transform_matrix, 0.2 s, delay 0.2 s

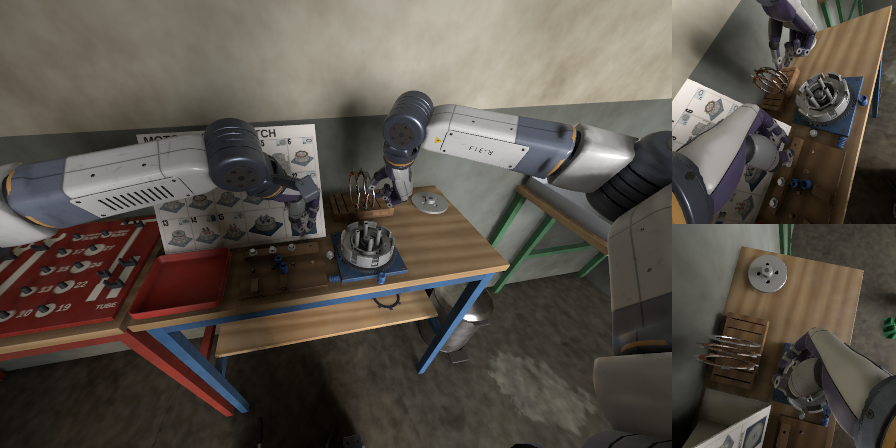R 606 -200 981, 48 48 -74, -10 -81 -58, 5, tips 15 31 124, 16 59 125, 6 44 74, -10 40 66, -21 39 59. L 510 -17 978, 1 0 -100, -74 67 0, 2, tips 15 -34 125, 16 -59 125, 7 -44 75, -10 -40 66, -21 -39 60. Base. Camera 133 -15 1306, 74 -13 -65, -18 -98 0
right matrix: 0.874 -0.102 0.475 0.606 -0.353 -0.805 0.476 -0.200 0.334 -0.584 -0.740 0.981; gripper: 0.005; thumb: 0.015 0.031 0.124; index: 0.016 0.059 0.125; middle: 0.006 0.044 0.074; ring: -0.010 0.040 0.066; little: -0.021 0.039 0.059
left matrix: -0.667 -0.745 0.008 0.510 -0.745 0.667 0.003 -0.017 -0.008 -0.004 -1.000 0.978; gripper: 0.002; thumb: 0.015 -0.034 0.125; index: 0.016 -0.059 0.125; middle: 0.007 -0.044 0.075; ring: -0.010 -0.040 0.066; little: -0.021 -0.039 0.060
base: 0.000 0.000 0.000

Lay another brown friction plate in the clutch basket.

right matrix: 0.922 -0.020 0.388 0.669 -0.078 -0.988 0.135 -0.184 0.380 -0.154 -0.912 1.000; gripper: 0.002; thumb: 0.015 0.030 0.124; index: 0.016 0.060 0.125; middle: 0.006 0.044 0.075; ring: -0.010 0.039 0.066; little: -0.020 0.039 0.060
left matrix: -0.667 -0.745 0.008 0.510 -0.745 0.667 0.002 -0.017 -0.007 -0.005 -1.000 0.978; ring: -0.010 -0.040 0.067
